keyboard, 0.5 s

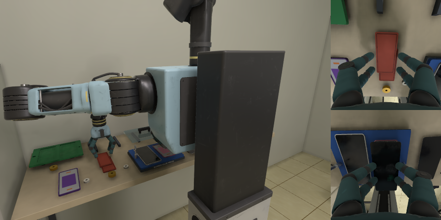R -15 384 825, -1 100 0, 88 0 48, 39, tips 19 -28 131, 19 28 131, -19 28 131, -19 -27 131. L -300 417 772, 0 100 0, 87 0 50, 50, tips 19 33 131, 19 -33 131, -19 -33 131, -19 33 131. Base. Camera 1267, 0 27 96, 100 1 0

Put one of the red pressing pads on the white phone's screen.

R> a1 f34 j2 x15 L> x1
